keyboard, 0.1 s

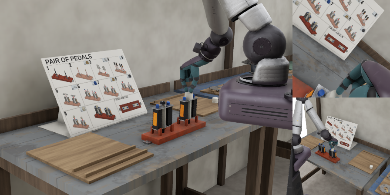R 162 309 1394, -2 100 1, -74 -2 68, 0, tips 15 37 123, 16 57 125, 7 44 66, -10 41 58, -21 40 53. Base. Camera 1261, 0 24 97, 100 -1 0

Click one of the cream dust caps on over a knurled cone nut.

> a1 r3 thumb -1 -8 3 index -2 7 3 middle 0 0 2 ring 0 0 2 little 0 0 2
